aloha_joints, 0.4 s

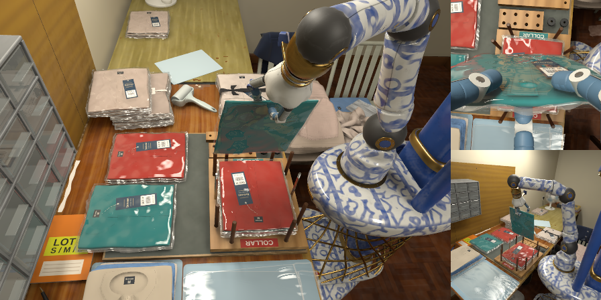R joints 24 12 61 81 145 -107 60, 426 58 437, 2 -46 -89, -87 42 -25, 35, tips 0 -33 145, 28 19 146, -9 2 144. Torso joints 500. Base. Camera 609 549 856, -12 -66 -74, -99 11 5
[0.419, 0.218, 1.063, 1.407, 2.529, -1.876, 1.051, 0.25, 0.000, -0.033, 0.145, 0.028, 0.019, 0.146, -0.009, 0.002, 0.144, 0.500, 0.000, 0.000, 0.000]

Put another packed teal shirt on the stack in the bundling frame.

[0.411, 0.216, 1.045, 1.409, 2.554, -1.914, 1.121, 0.14, 0.000, -0.033, 0.145, 0.027, 0.020, 0.145, -0.005, 0.000, 0.141, 0.500, 0.000, 0.000, 0.000]
